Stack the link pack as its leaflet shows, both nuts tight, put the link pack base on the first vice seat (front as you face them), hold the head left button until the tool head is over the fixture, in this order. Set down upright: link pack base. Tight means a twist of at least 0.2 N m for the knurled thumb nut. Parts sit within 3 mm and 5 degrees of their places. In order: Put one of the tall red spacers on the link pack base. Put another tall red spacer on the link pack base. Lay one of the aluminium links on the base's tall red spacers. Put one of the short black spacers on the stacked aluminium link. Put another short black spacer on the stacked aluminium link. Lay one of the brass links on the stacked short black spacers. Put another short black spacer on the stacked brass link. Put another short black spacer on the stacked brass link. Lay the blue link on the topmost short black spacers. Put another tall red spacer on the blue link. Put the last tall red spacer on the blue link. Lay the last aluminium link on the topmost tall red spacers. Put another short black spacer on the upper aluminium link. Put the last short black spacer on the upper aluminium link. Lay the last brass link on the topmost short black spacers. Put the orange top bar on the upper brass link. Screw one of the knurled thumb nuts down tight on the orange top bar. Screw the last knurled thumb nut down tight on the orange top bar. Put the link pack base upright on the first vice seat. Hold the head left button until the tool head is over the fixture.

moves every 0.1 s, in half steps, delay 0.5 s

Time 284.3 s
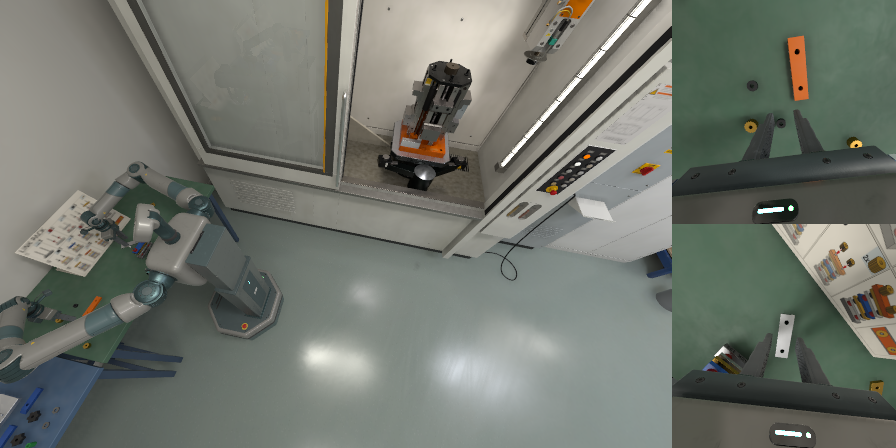C558 R190854427500600500454500589044e240767494 L168854309501600501598499481036e231761257

hold
hold
R504498503 L501498504
L501496506
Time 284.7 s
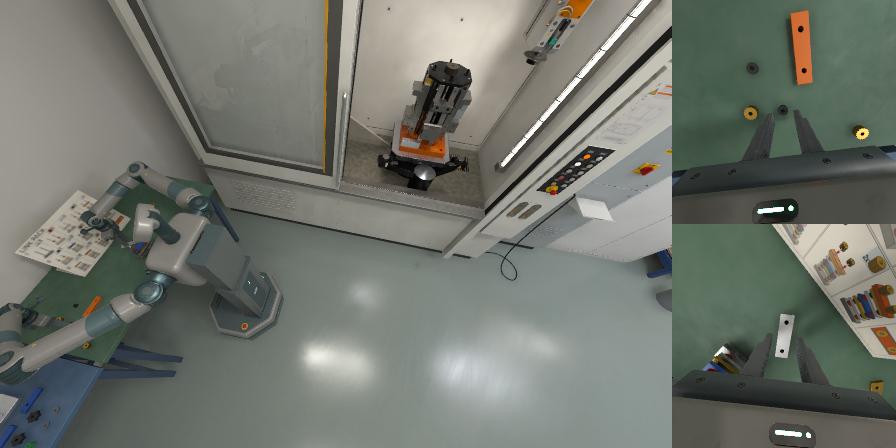C558 R190854427500600500454500589044e240767494 L166855305500600500598500481036e232762256

hold
L503496505
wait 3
R502518502
R504538503
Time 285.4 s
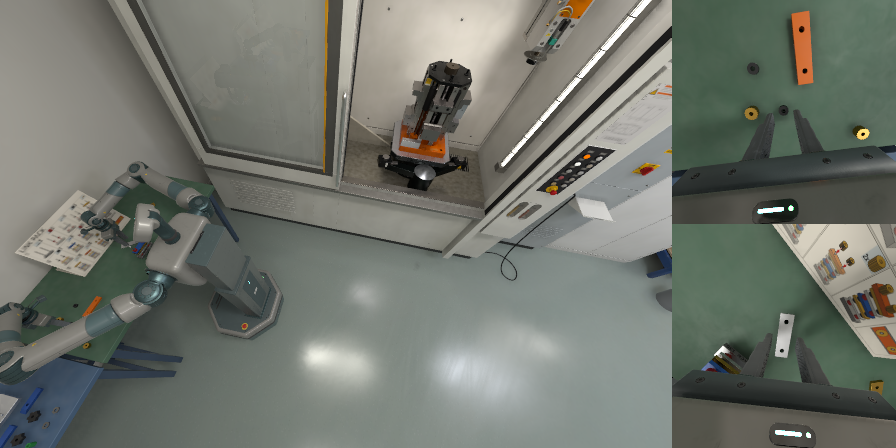C558 R190854427500600500454500589044e240767494 L166855305500600500598500481036e232762257

R504548503
R504544501
R502528500
hold
hold
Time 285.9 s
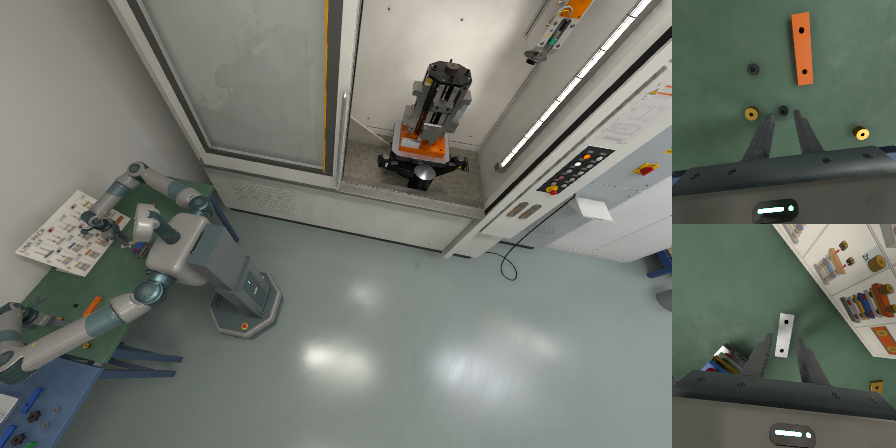C558 R190856427500600500454500589044e239768494 L166855305500600500598500481036e232762257

R502500502500500502471
hold
hold
hold
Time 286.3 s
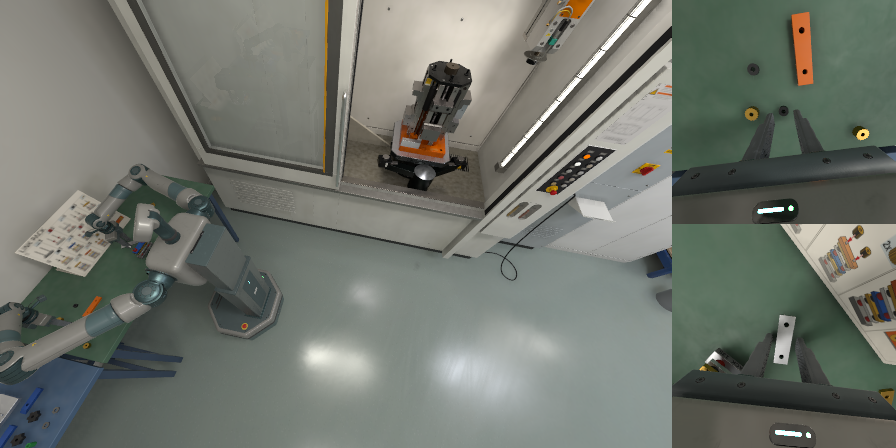C558 R191862427501600500454500589044e239772493 L166855305500600500598500481036e232762257

hold
hold
R504476501
R506454499500498500500
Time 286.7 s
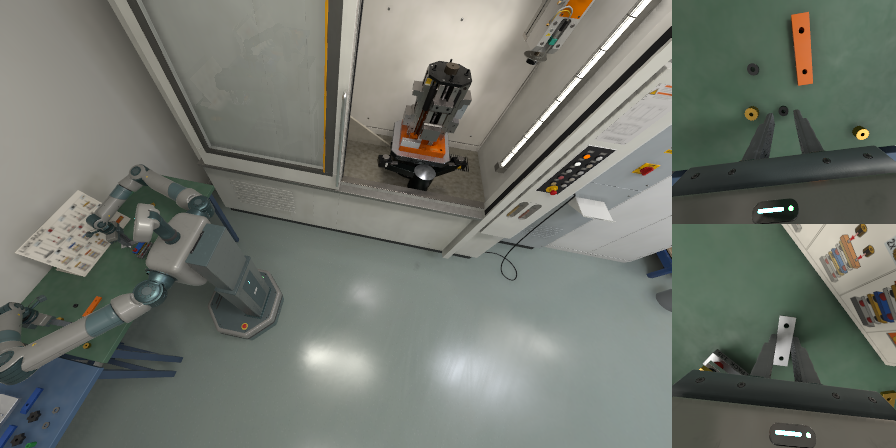C558 R190863427500600500454500589027e239772494 L166855305500600500598500481036e232762257

R511436496500486500500
R515436495500472500500e502464498
R520438494500462500500e504462499
R520440494500456500500
R522442492500454500500
R524442492500452500500
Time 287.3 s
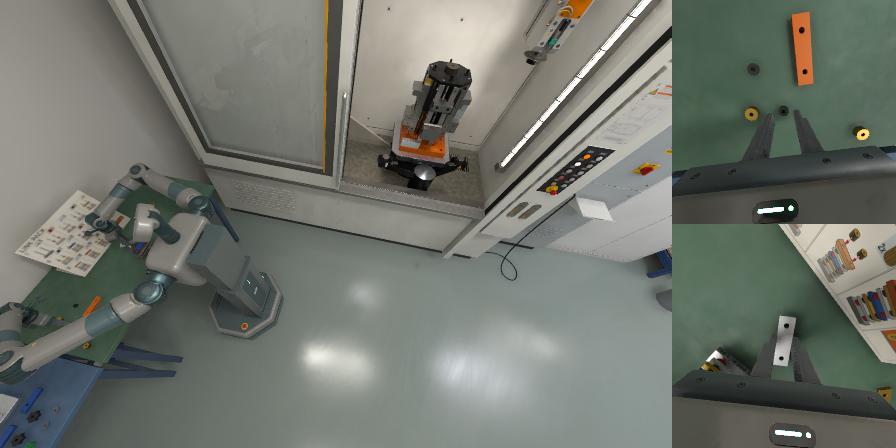C558 R191858427500600500453500588027e240769494 L166855306500600500598500481036e232762257

R526444491500452498500
R526444491500452498500
R526446491500454500500
R526444491500454500500
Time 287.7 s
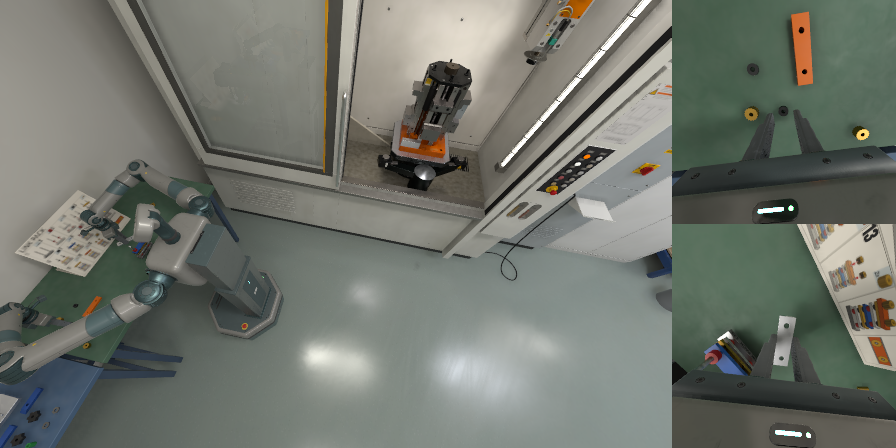C558 R194848426499600500434500575027e241763495 L166855305500600500598500481036e232762257

R526446491500454500500
R528446491500452500500
R529446489500454500500
R526450491500456500500
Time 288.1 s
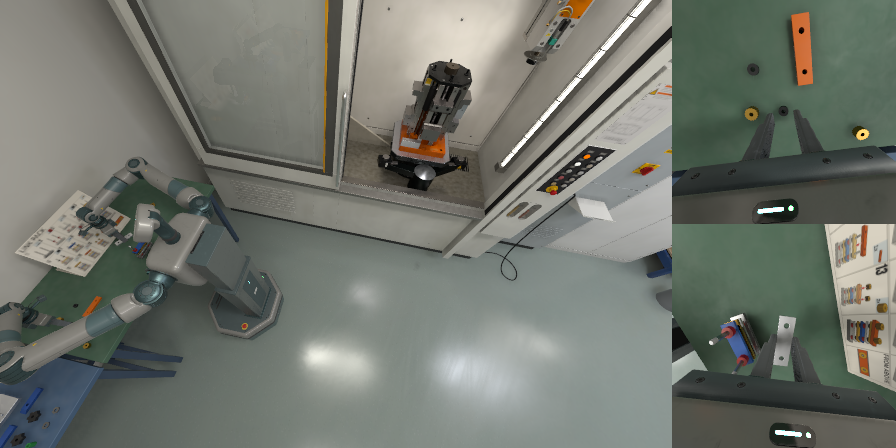C558 R197840424500600500417500556027e242758495 L166855305500600500598500481036e232762257

R520462494500468500500
hold
hold
hold
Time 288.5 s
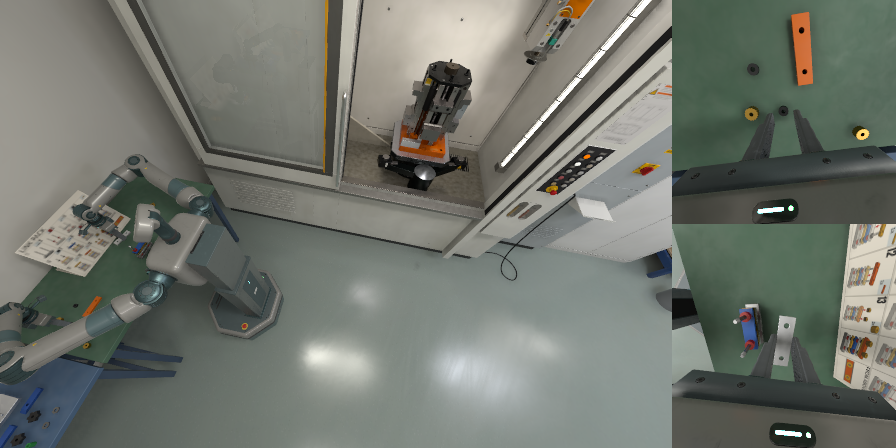C558 R201831422500600500405500533027e243754496 L166855305500600500598500481036e232762257

hold
hold
hold
hold
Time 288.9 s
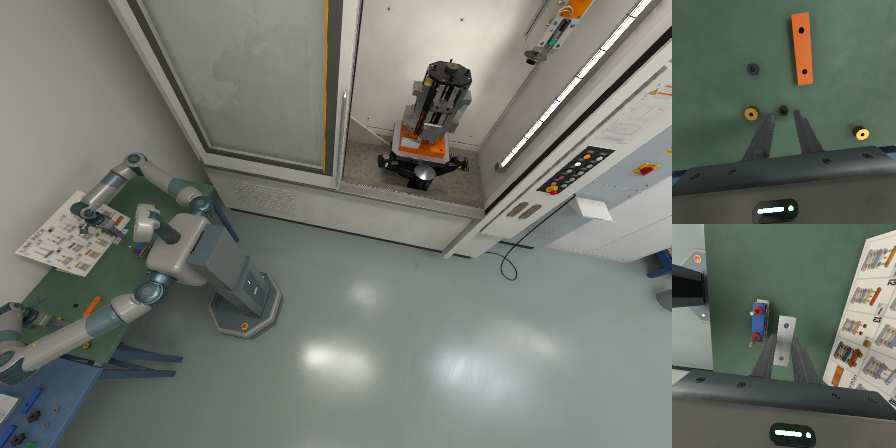C558 R203827421500600500402500519027e244753496 L166855305500600500598500481036e232762257

hold
R517498497
R532500492
R550500485e502492500
R559500481e502492500
R563502480e500492498
R561506481e500494498
R552512486e498502498
